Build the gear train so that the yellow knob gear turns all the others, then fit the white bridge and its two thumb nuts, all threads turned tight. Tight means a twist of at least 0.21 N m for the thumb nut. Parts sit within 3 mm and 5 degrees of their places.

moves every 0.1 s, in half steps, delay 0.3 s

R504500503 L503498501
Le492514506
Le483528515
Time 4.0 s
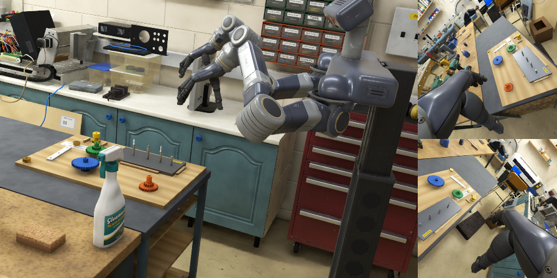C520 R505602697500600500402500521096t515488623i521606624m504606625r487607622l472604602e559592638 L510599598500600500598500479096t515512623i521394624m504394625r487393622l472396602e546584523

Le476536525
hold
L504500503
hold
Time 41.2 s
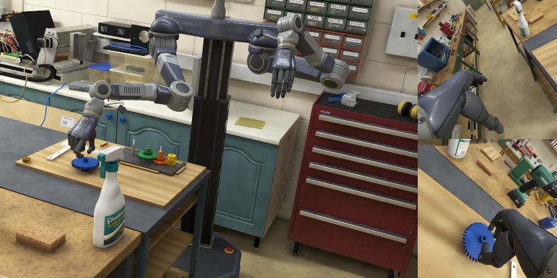C520 R416667630500600500468500405018t517524606i517570607m507543574r490540566l479539559e490620690 L572593642500600500516500599096t515512623i521394624m504394625r487393622l472396602e635585698

R499520503
R498512501
hold
R499500503
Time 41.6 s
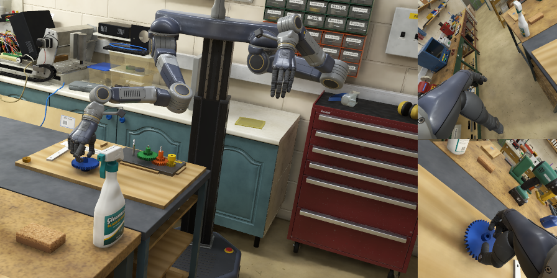C520 R416672630500600500467500406018t517524606i517570607m507543574r490540566l479539559e490623691 L572593642500600500516500599096t515512623i521394624m504394625r487393622l472396602e635585698

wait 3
Rt501504500i501495500
hold
Ri500495500
Rt500502500i500495500
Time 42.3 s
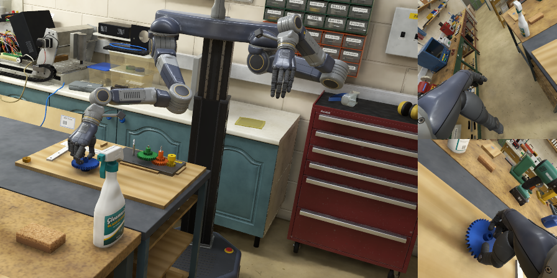C520 R416673630500600500467500406017t517524606i517569607m507543574r490540566l479539559e490623691 L572593642500600500516500599096t515512623i521394624m504394625r487393622l472396602e635585698

Rt500502500i500495500
Rt500503500i501495500
Rt500503500i501495500
Rt500499500i500499500
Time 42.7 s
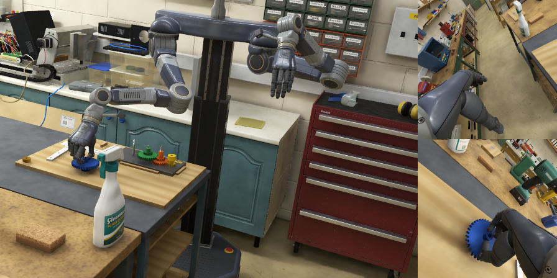C520 R416673630500600500467500406009t517529606i518562608m507543574r490540566l479539559e490623691 L572593642500600500516500599096t515512623i521394624m504394625r487393622l472396602e635585698

Rt500502499i500498498m500500499r500500499l500500499
Rt501505498i501496497m500500497r500500497l500500497
Rt501506498i501495497
Rm500500497r500500497l501501497
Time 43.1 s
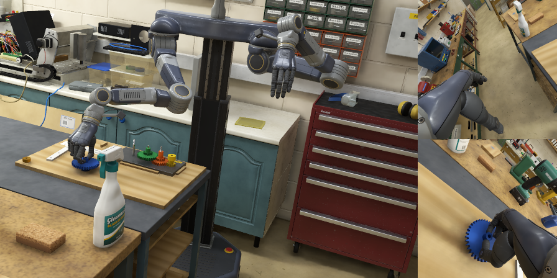C520 R416673630500600500467500406007t517529606i518560608m507543574r490540566l479539559e490623691 L572593642500600500516500599096t515512623i521394624m504394625r487393622l472396602e635585698

R499490503t500505498i501493498m500500497r500500497
R497476504m500500497r500500497l501501498e503484492
R499454503i501493497m500500497r500500497l500500498
R501432502
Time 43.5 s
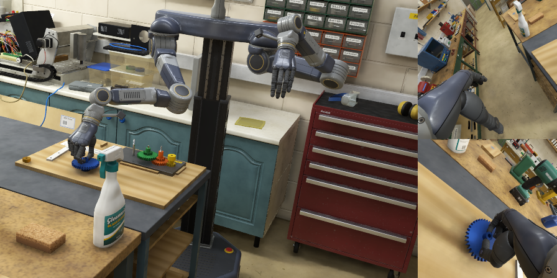C520 R416673630500600500467500406005t518532606i518560608m507543570r490540562l479540556e490623691 L572593642500600500516500599096t515512623i521394624m504394625r487393622l472396602e635585698

R504418509m500500497r500501497l500500498
R517416521e520464491
R536432538497500499500m500500497l500501498e540474505
R556460557m500501498r499501499e560498529
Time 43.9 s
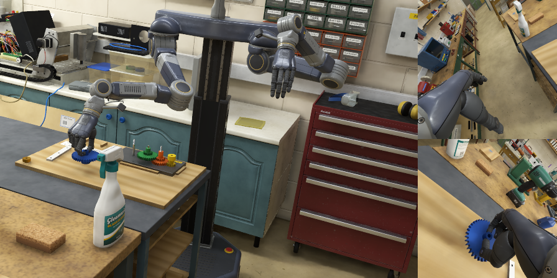C520 R416661631500600500467500406005t518532607i518560608m507543567r490540559l479540553e491617688 L572593642500600500516500599096t515512623i521394624m504394625r487393622l472396602e635585698

R572484572498498501500e572514548
R576496577498498501500e576520561
R576502577m500501499r500502499e571520570
R575502577499498498500e568520578
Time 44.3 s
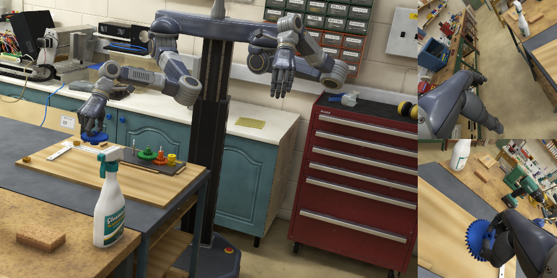C520 R428648642499600498468498405005t518532607i518560608m507544563r490541557l478541551e504615694 L572593642500600500516500599096t515512623i521394624m504394625r487393622l472396602e635585698

R571502575e563516581
R563502567500498500500e557512583
R548506550
R524514526
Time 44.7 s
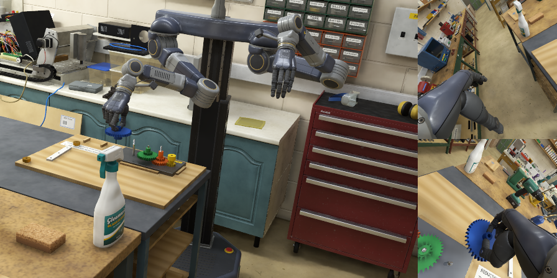C520 R444648656499600497468496405006t518532607i518560608m507545563r490543556l478541551e519620711 L572593642500600500516500599096t515512623i521394624m504394625r487393622l472396602e635585698

R506514508
R499508503
hold
hold
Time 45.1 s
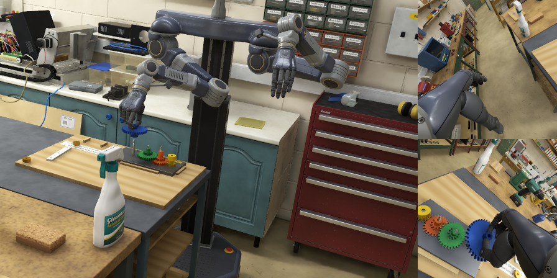C520 R453650665499600496469496405006t518532607i518560608m507545562r490543556l478541551e525622722 L572593642500600500516500599096t515512623i521394624m504394625r487393622l472396602e635584697

hold
R497502504500502500500
R497506504500504500500
R497510504502504499500
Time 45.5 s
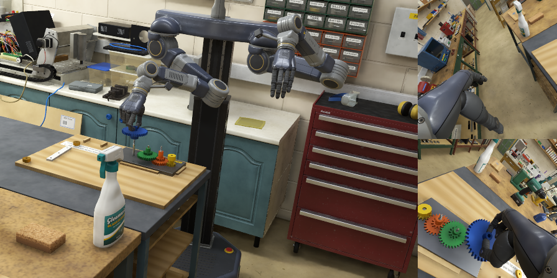C520 R453651665499600497469497405006t518532607i518560608m507545562r490543556l478541551e525622722 L572593642500600500516500599096t515512623i521394624m504394625r487393622l472396602e635584698

R499512503
R498516501
R498520501
R497522504
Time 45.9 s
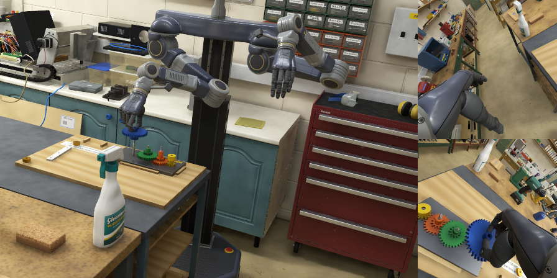C520 R452653665499600498467498406006t518532607i518560608m507545562r490543556l478541551e525622723 L572593642500600500516500599096t515512623i521394624m504394625r487393622l472396602e635585698

R497522504
R499530503
R501536502
R498532501498500501500
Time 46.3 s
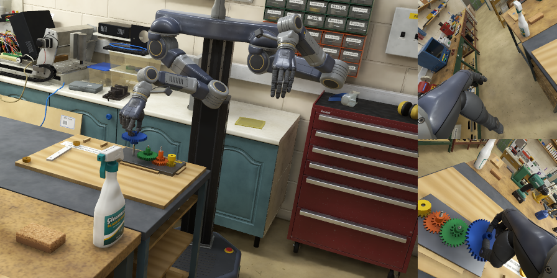C520 R452657665499600498467498406006t518532607i518560608m507545562r490543556l478541551e525625725 L572593642500600500516500599096t515512623i521394624m504394625r487393622l472396602e635585698

R496524502e500504509
R499514503e502500504
hold
hold
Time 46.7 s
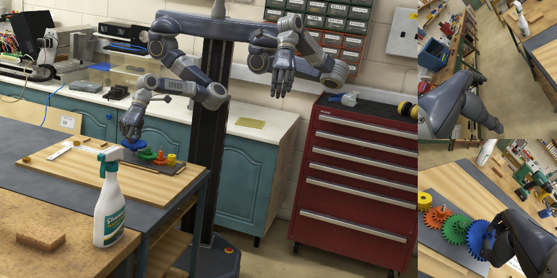C520 R452665665499600497467497406006t518532607i518560608m507545562r490543556l478541551e524627729 L572593642500600500516500599096t515512623i521394624m504394625r487393622l472396602e635584698

hold
R497500504500502500500
R497502504
R499502503500502500500
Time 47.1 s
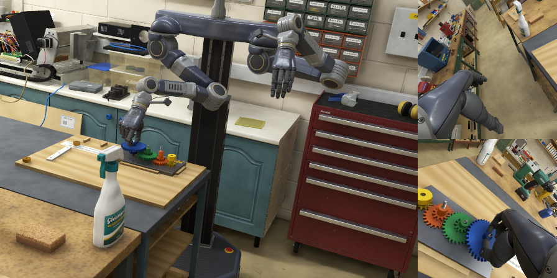C520 R452666665499600497467497406006t518532607i518560608m507545562r490543556l478541551e525627729 L572593642500600500516500599096t515512623i521394624m504394625r487393622l472396602e635585698

R498502501
R498502501500496500500
hold
R499500503500502500500
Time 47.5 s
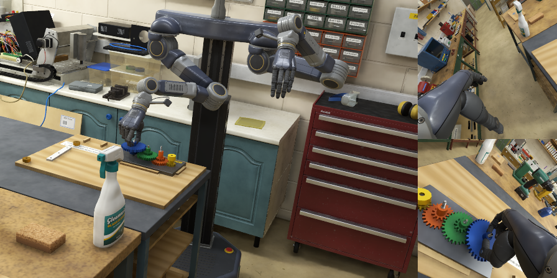C520 R452667665499600497466497406006t518532607i518560608m507545562r490543556l478541551e525627729 L572593642500600500516500599096t515512623i521394624m504394625r487393622l472396602e635585698

R499500503500508500500
R499504503
R499506503500498500500
R496506502
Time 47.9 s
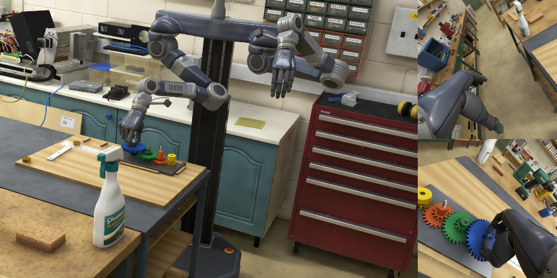C520 R452667665498600498465497407006t518532607i518560608m507545562r490543556l478541551e525627730 L572593642500600500516500599096t515512623i521394624m504394625r487393622l472396602e635585698

R496508502
hold
hold
hold
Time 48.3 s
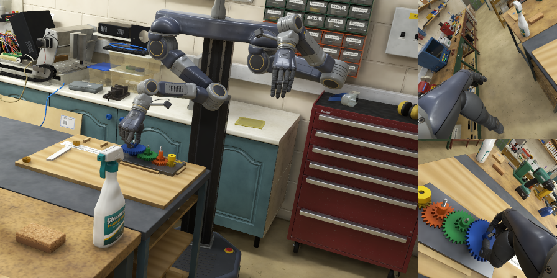C520 R452669665498600498465497406006t518532607i518560608m507545562r490543556l478541551e524628730 L572593642500600500516500599096t515512623i521394624m504394625r487393622l472396602e635585698

Rt500502498i501496498
Rt500501500i500499500
Rt500498500i500501500
R499498503t500496501i500503500
R499488503499504498500t500496500i500504499
R496472502499508498500t499493501i499509499m500499503r500499502l500499501
R485456501500514500500t499494499i499509499m500499506r500500504l501497503
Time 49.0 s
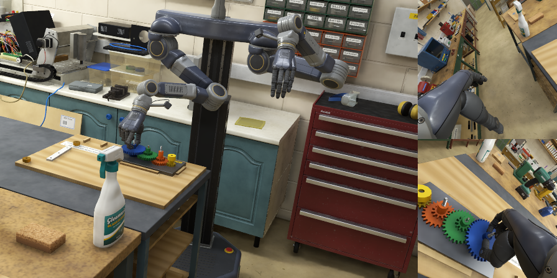C520 R452669665498600498465497406008t518530607i518561609m507545562r490543556l478541551e525628730 L572593642500600500516500599096t515512623i521394624m504394625r487393622l472396602e635585698

R471450500502522499500t499496499r500499504l500498505
R457464498502534499500m500500506r500497504l500499503e503462454
R442484494500546500500m499500505r500498504l500500502e498464454
R423496492500554500500m499499505r500498503l501500502e487470444
